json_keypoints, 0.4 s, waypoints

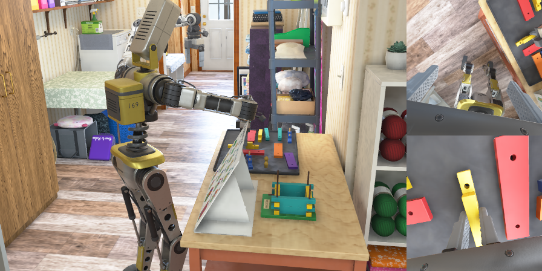R 485 -138 34, 0 0 -100, -67 -74 0, 17. L 381 134 403, 0 0 -100, 0 -100 0, 110. Base. Camera -810 -1699 797, 52 78 -34, 82 -56 -3
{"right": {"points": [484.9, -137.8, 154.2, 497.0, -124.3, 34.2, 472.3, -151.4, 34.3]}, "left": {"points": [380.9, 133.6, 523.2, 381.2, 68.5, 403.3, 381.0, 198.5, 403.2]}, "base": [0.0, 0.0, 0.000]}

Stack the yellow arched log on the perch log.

{"right": {"points": [478.3, -172.6, 219.2, 484.0, -164.2, 99.2, 473.0, -181.0, 99.2]}, "left": {"points": [381.0, 133.5, 523.1, 381.3, 68.4, 403.2, 381.2, 198.4, 403.1]}}
